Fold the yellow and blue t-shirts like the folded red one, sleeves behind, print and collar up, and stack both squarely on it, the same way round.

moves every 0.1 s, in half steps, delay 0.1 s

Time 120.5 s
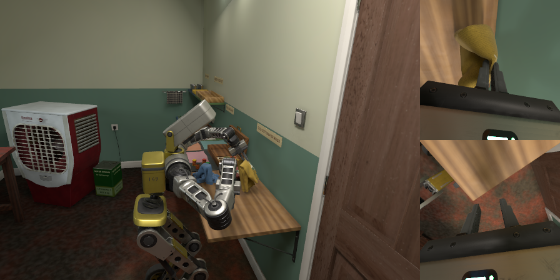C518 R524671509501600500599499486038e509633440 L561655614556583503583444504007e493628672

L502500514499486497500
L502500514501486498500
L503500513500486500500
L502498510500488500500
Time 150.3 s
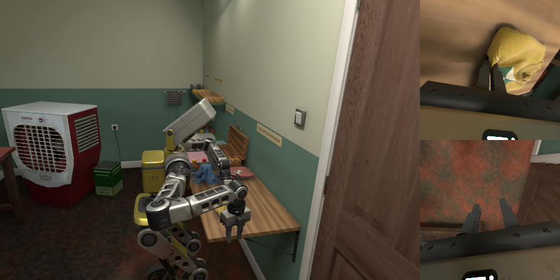C518 R530674460499600500585501553038e466628429 L530703574509591459518458411005e500646664

R547508558501468498500
R536508557500468500500
R523508555500468500500
R512506556502468501500
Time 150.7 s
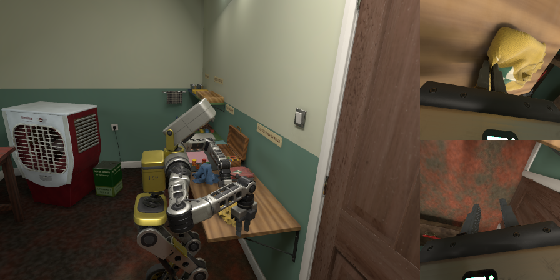C518 R538675471499600500572500569038e478629429 L530703574509591459518458411005e500646664

R506506555501468503500
R503506555500468504500
R500506556503468504500
R499504558503468504500
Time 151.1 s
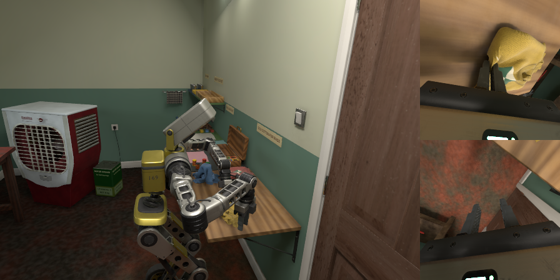C518 R539677483497600500553502585038e489631431 L530703574509591459518458411005e500646664

R499504558502470505500
R497506557502470505500
R497506559502468505500e553502523
R494504560502468505500
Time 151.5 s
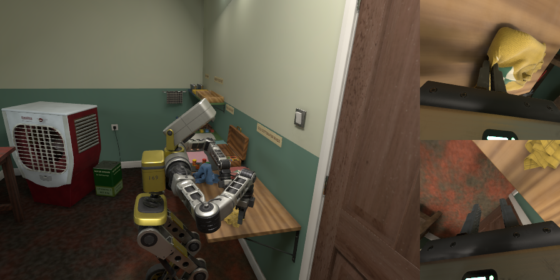C518 R539678495494600500532502595038e501633436 L530703574509591459518458411005e500646664

R496504561503468504500
R493506562502468505500
R492504563502470505500
R490502562502470505500
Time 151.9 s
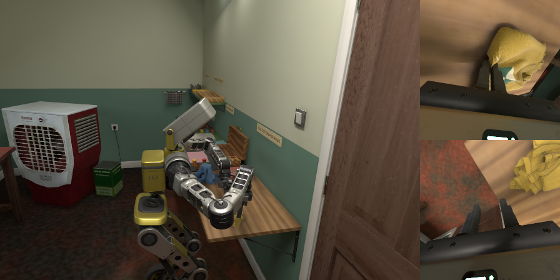C518 R537679511489599499506502600038e516635445 L530703574509591459518458411005e500645664

R488502562503470504500e550502544
R488502557501472503500
R490500549501476503500
R492500537501482503500
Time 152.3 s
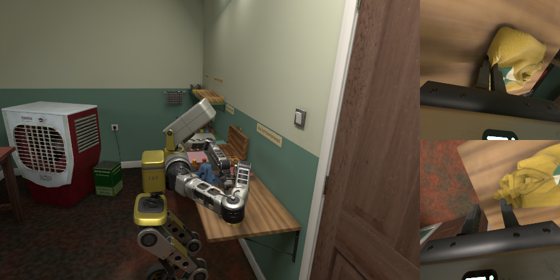C518 R535679522487599497487501599038e524635452 L530703574509591459518458411005e500646664

R496502525501488503500
R498502512502494501500
hold
hold
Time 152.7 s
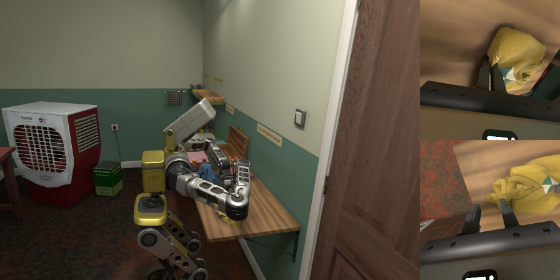C518 R534679526486599497479500598038e528636458 L530703574509591459518458411005e500646664

hold
R500500500500506500500
R501500498500510500500
R501500498498518499500
R501500498498524499500
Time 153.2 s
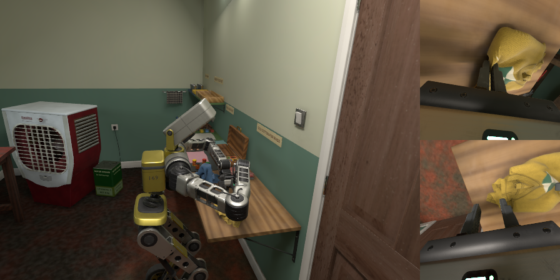C518 R534679526486599498484500599038e528636457 L530703574509591459518458411005e500646664

R502502496499530497500
R502504496499534497500
R504504497496534498500
R504506497496534498500
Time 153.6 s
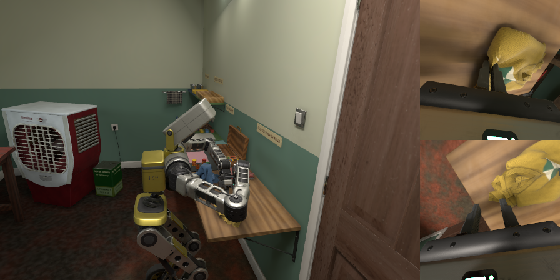C518 R534680525488599499504501600038e527636456 L530703574509591459518458411005e500646664

R504506497497536496500
R502508496499536497500
R502508496499536497500
R502508496498536499500
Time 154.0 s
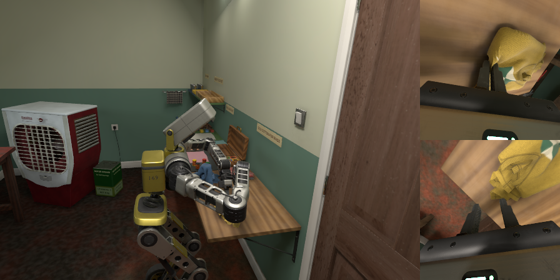C518 R535681525489599501531503595038e526637455 L530703574509591459518458411005e500646664

R503510499496534498500e497498494
R503510499497534496500e497494496
R503510499499536497500
R504512497499536497500
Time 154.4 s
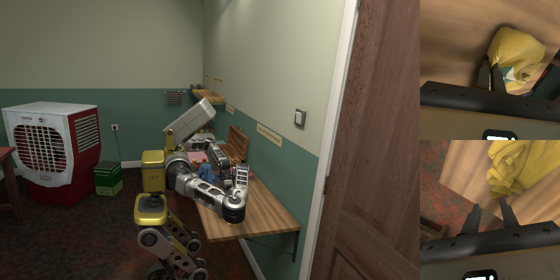C518 R536683524491600501554504584038e525636453 L530703574509591459518458411005e500646664

R504512497497536496500
R501514498496534498497
R501514498498534499500
R503514499499536497500
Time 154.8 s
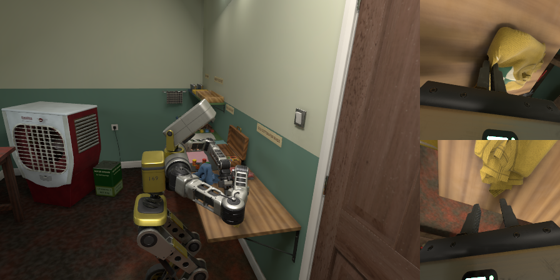C518 R536686524494600502575504566036e524637453 L530703574509591459518458411005e500646664

R503514499499536497500
R503514499497534496500
R503516499496534498500
R503516499498536499500
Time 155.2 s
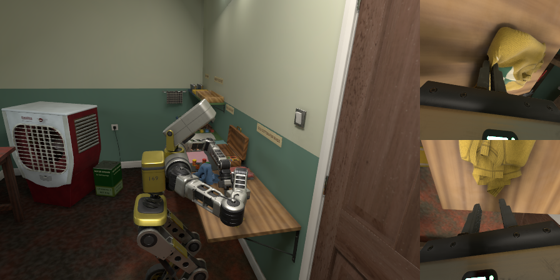C518 R537689524496600502590503544035e523638452 L530703574509591459518458411005e500646664

R503516499499536497500
R503516499497536496500
R502516501497536496500
R502516501499534497500
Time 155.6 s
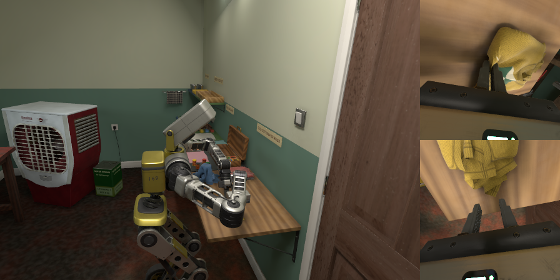C518 R537692523498600501598502518035e523640452 L530703574509591459518458411005e500646664

R502516501499532497500
R503518499498532499500
R502520501498530499500
R502522501500526500500
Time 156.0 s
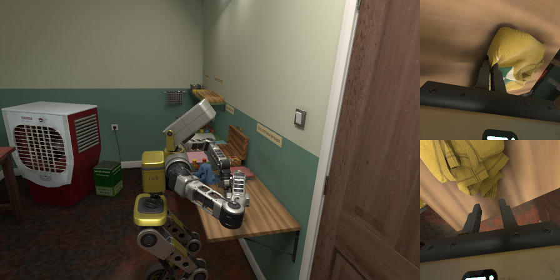C518 R538696523500600500600500493035e523642453 L530703574509591459518458411005e500646664

R502524501500526500500
R502526501500526500500
R501524503500522500500e500502500
R502522501500518500500
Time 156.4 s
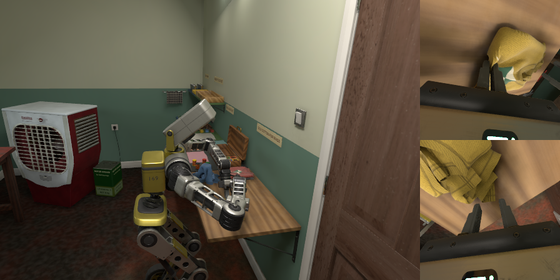C518 R538701524500600500596500473035e523644453 L530703574509591459518458411005e500646664

R502516501500514500500
R502512501500510500500
hold
hold
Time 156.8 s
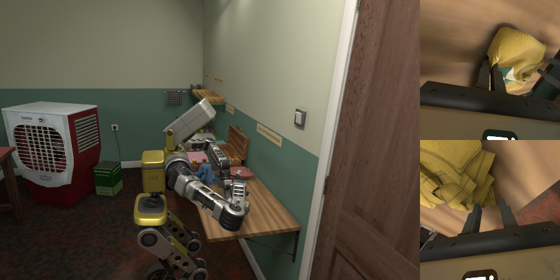C518 R538705524500600500593500462035e523645454 L530703574509591459518458411005e500646664

hold
R500504500500500500495
R501514498
R501520498
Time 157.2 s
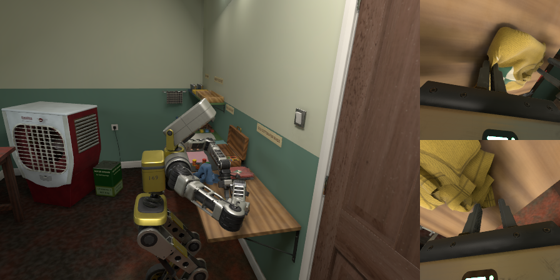C518 R539706524500600500593500462030e523646454 L530703574509591459518458411005e500646664

R501516498
R501512498
hold
hold
R501510498
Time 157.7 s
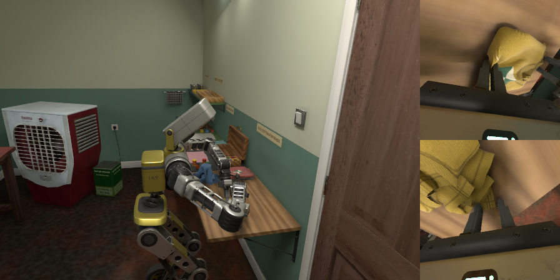C518 R539707524500600501593500462031e523646453 L530703574509591459518458411005e500646664

R501508498498500499495
hold
R502508496498500499497
hold
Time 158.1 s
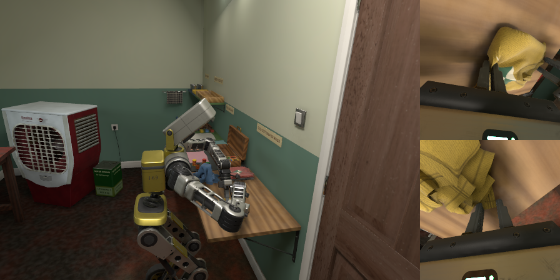C518 R538707524500600501593501463023e523646454 L530703574509591459518458411005e500646664

R504508497498500499495
hold
hold
hold
R501510498498502499494
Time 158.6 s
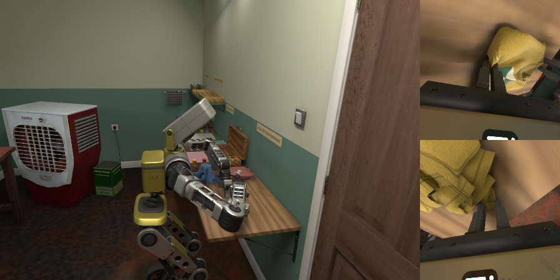C518 R539707524500600501593501463019e523646454 L530703574509591459518458411005e500646664

hold
R502508496
hold
R502510496498500499496
hold
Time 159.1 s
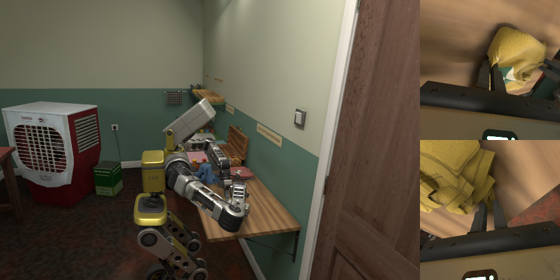C518 R539707524500600501593500462010e523646454 L530703574509591459518458411005e500646664

hold
hold
R501510498499500502497
R501510498499500502497
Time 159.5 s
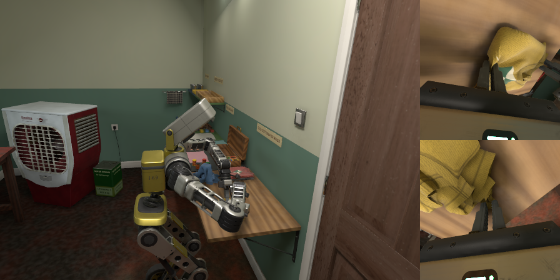C518 R539707524500600501593500462005e523646454 L530703574509591459518458411005e500646664

R502510496498500499500
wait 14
R501512498
hold
R502510496
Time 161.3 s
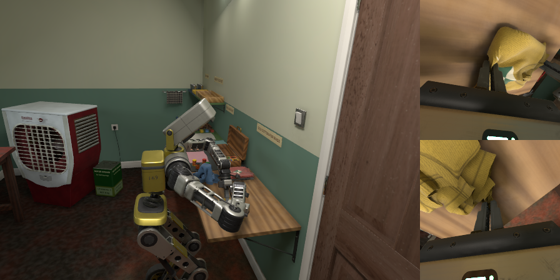C518 R539707524500600501593500462005e523646454 L530703574509591459518458411005e500646664

hold
hold
hold
hold
hold
R502512496
hold
hold
hold
R502510496
hold
hold
hold
hold
hold
hold
hold
R501512498
hold
R500510496
hold
hold
hold
hold
R501512498
hold
hold
R502510496
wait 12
R507508495
R514502494497496501500
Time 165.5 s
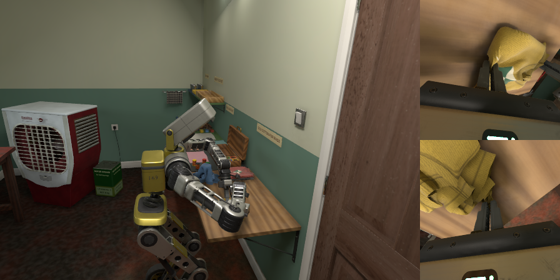C518 R539707524500600501593500462005e523646453 L530703574509591459518458411005e500646664

R524496492497494501500
R533488492498492499495
R541480494500488500500
R544478498500486500500
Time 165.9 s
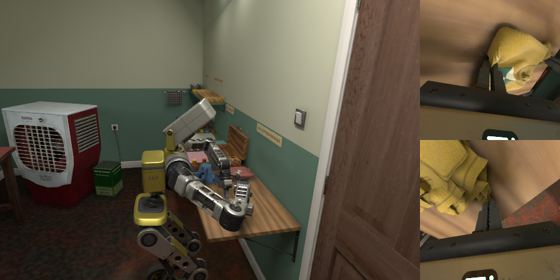C518 R544705523500600500594500467002e524645454 L530703574509591459518458411005e500646664

R544480502500484500500
R542484506498482499500
R543486509498482499500
R542486510500482500500
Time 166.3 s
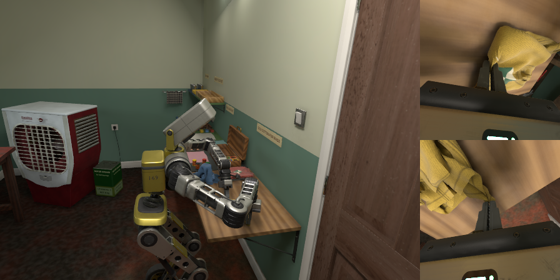C518 R555701524500600499598500481002e527643458 L530703574509591458518458411005e500646664

R540486509500482500500
R540488509501482498500
R539488511501482498500
R539488511498482499500
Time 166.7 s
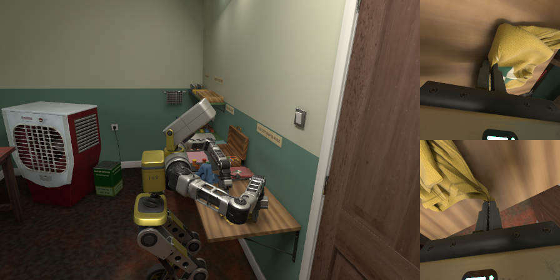C518 R563698526500600500600500495002e531642462 L530703573509590458518457411005e500646664

R538490513498482499500
R537490515501482498500
R535490520501482498500
R533490528498482499500
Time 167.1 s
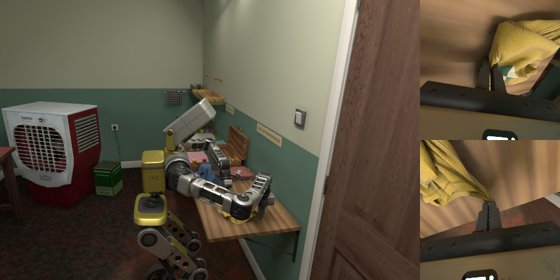C518 R570696529500600500600500507002e533642466 L530703573509590458518457412005e500646664

R529492531498484499500
R524492528499488497500
R516494522501492498500
R512496515501494498500
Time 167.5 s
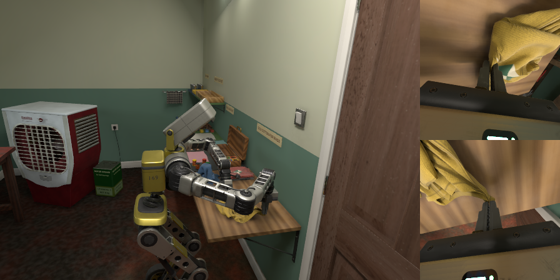C518 R576695536500600499598500519002e538641475 L530703573509590458518457411005e500646664

R507498508
hold
hold
R501500498500500500500
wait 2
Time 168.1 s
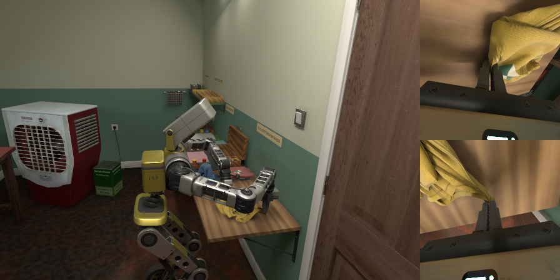C518 R576694537500600500598500521002e538641476 L530703573509590458518457411005e500646664

hold
R504500505
R508500511
R513502518
R517502524
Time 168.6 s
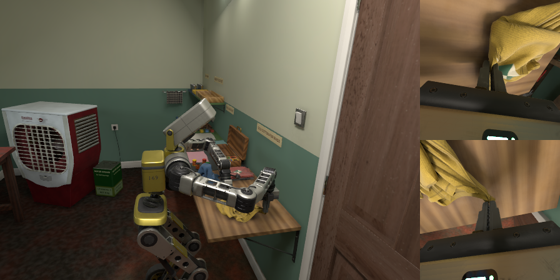C518 R577694539499600500598501521002e539641479 L530703574509590458518457411005e500646664

R519502532
R521502538
R520504540
R517504540
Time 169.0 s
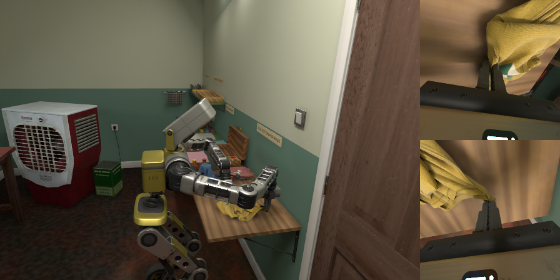C518 R581695545499600500598501520002e541641485 L530703574509590458519457411005e500646664

R517504540
R516504540
R513506540
R512508542
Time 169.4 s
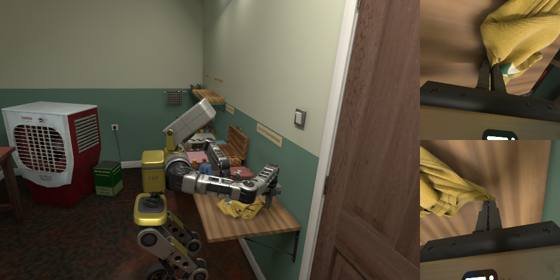C518 R584696554499600499598501520002e543641495 L530703574509591459519458411005e500646664

R511508544
R509508543501500498500
R508508538
R506508532
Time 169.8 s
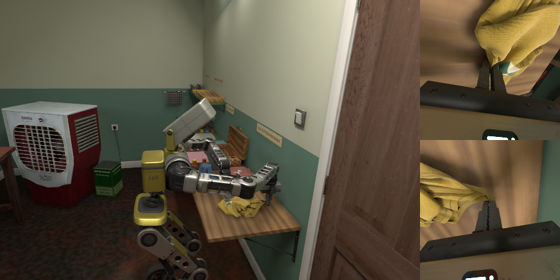C518 R586698563500600500598500520002e543641506 L530703574509591459519458411005e500646664

R505506525
R502504517
R502502510
hold
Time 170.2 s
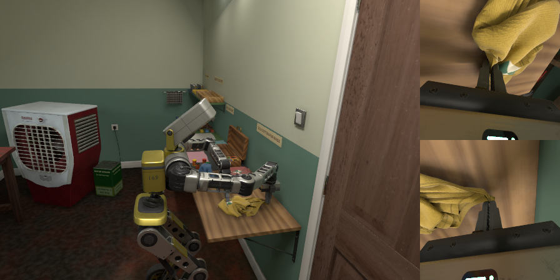C518 R587699569500600500598500521002e543642512 L530703574509591459519458411005e500646664

hold
hold
L497500501499502502509
L497500501501502503500
L496500498502500501514
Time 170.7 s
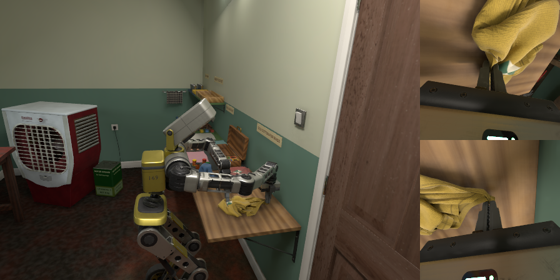C518 R587699569500600500598500520002e543642513 L530703574509591458518458411006e500646664

L496500498504500502507
L498498499505502503504
L500494500505502503500
L497490501505500503500
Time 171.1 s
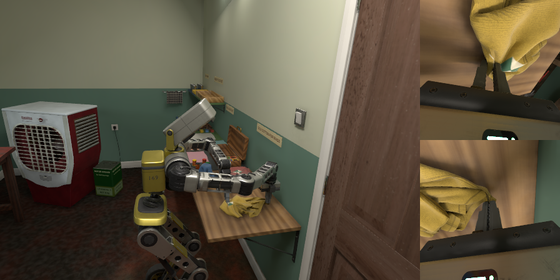C518 R587699569500600500598500520002e543642512 L530703574508592461518460410024e501645663

L498480504502500501500
L497468505498500499504
L496454512496500500500
L494444515494500499500
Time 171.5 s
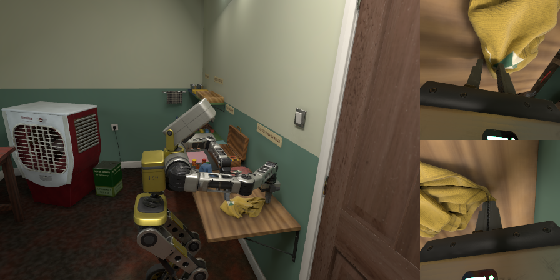C518 R587699569500600500598500520002e543642512 L529699574507592462519461410028e502643663

L493440519495500497500
L492442520495498497505
L495444522490488497500
L494448524487478495500e457476534
